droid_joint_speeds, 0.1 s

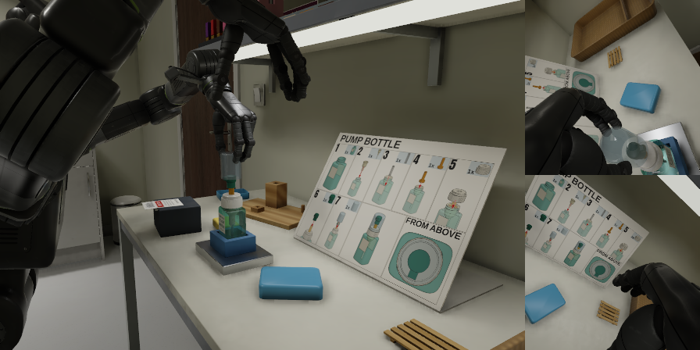R joints 156 68 -92 104 -79 104 -143, 394 -348 360, 0 0 -100, 100 0 0, 96, tips 15 -12 123, 21 106 124, 4 106 125, -13 107 122, -28 104 102. L joints 118 16 -77 93 102 -71 13, 444 -90 233, -1 1 -100, -36 93 1, 38, tips 15 -19 124, 24 -72 126, 6 -72 125, -10 -43 56, -22 -42 51. Torso joints 181. Base. Camera 175 -870 347, 39 90 -19, 92 -40 -1

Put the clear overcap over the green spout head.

[0.00, 0.00, 0.00, 0.00, 0.00, 0.00, 0.00, 0.00, 0.000, 0.000, 0.000, 0.000, 0.000, 0.000, 0.000, 0.000, 0.000, 0.000, 0.000, 0.000, 0.000, 0.000, 0.000, -0.18, 0.06, -0.09, 0.18, -0.19, 0.15, 0.07, 0.76, 0.000, 0.000, 0.000, 0.000, 0.000, 0.000, 0.000, 0.000, 0.000, 0.000, 0.000, 0.000, 0.000, 0.000, 0.000, -0.001, 0.000, 0.000, 0.00]
